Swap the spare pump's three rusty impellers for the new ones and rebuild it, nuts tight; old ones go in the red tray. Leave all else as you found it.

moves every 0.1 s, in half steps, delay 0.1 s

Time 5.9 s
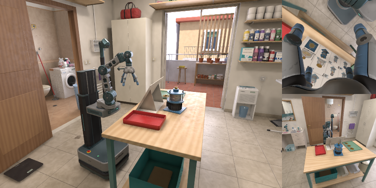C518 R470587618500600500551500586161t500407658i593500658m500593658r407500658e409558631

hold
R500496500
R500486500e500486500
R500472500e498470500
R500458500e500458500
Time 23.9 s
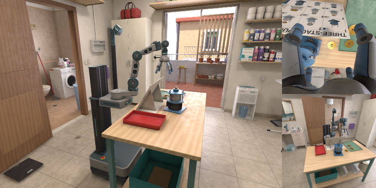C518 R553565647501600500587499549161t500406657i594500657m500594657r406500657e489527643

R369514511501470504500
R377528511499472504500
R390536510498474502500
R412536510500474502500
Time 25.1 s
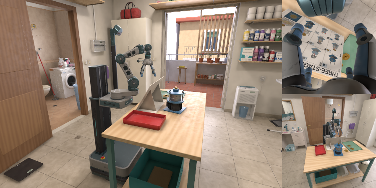C518 R515573651500600500566500575161t500406657i594500657m500594657r406500657e448533638

B497500483
B496500476
B495500469
R500500498 B493500463
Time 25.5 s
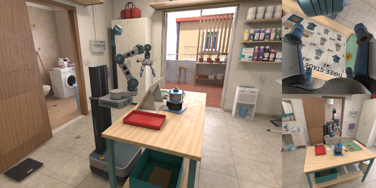C518 R514573646500600500570500571161t500406657i594500657m500594657r406500657e447533637

B492500457
B491500452
B490501447
B489501441
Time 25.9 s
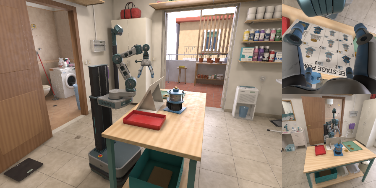C518 R510573635500600500579500561161t500406657i594500657m500594657r406500657e442533635

B488501437
B487501433
B486501429
B486501425
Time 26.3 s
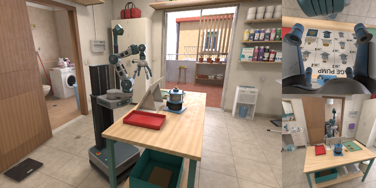C518 R501573621500600500589500545161t500406657i594500657m500594657r406500657e435533634

R500500498 B485501422
B485501419
B484501417
B484501416
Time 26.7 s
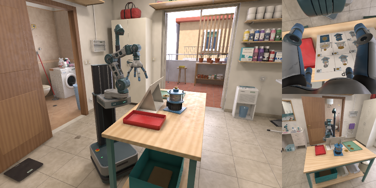C518 R487573606500600500598500522161t500406657i594500657m500594657r406500657e426533634

B484501416
B484501415
B484502415
B484502416
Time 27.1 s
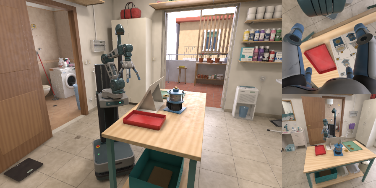C518 R468573594500600500600500497161t500406657i594500657m500594657r406500657e417533637

B485502419
B485501421
B485501423
B486501426
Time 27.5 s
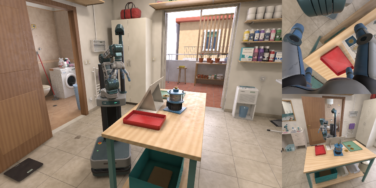C518 R446573587500600500595500469161t500406657i594500657m500594657r406500657e407533643

B487501430
B487501434
B488501438
B489501443
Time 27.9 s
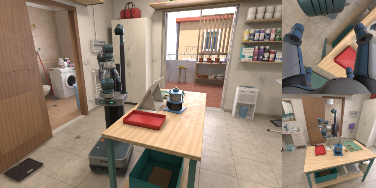C518 R430573586500600500588500453161t500406657i594500657m500594657r406500657e403533648

B490501449
R502500500 B492501454
B493501460
B493501466
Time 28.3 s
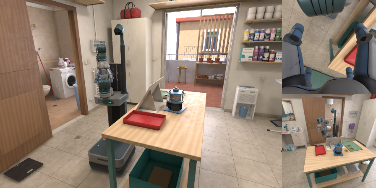C518 R417573588500600500580500440161t500406657i594500657m500594657r406500657e399533653

R500500502 B494501473
B496501479
B498501485
B499501491
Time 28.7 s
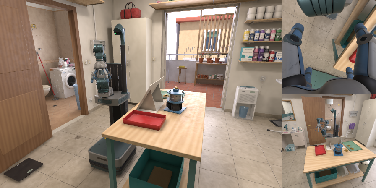C518 R411573589500600500575500434161t500406657i594500657m500594657r406500657e398533656

hold
hold
hold
B500500500
B503500500
